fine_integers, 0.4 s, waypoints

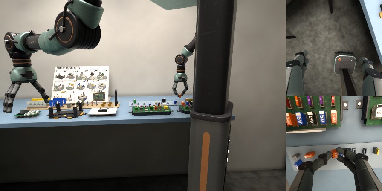R 172 -549 80, 1 -1 -100, 84 54 0, 10, tips 0 -14 145, 12 13 147, -12 13 146. L 545 237 155, 0 0 -100, 0 -100 0, 126, tips 0 75 145, 12 -74 147, -12 -74 147. Base. Camera -186 606 334, 48 -85 -21, -87 -49 -1
17231,-54863,8007,15029,27446,-56,1018,0,-1397,14488,1151,1334,14652,-1152,1328,14649,54540,23719,15523,-31393,0,36,12610,0,7514,14544,1152,-7408,14653,-1152,-7408,14653,0,0,0

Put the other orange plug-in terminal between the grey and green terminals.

21645,-43980,7970,22544,21566,29,0,0,-1023,14343,1152,1020,14563,-1152,1037,14554,54488,23691,15543,-31404,-1,45,12610,0,7515,14544,1151,-7410,14652,-1152,-7410,14652,-4,12,1
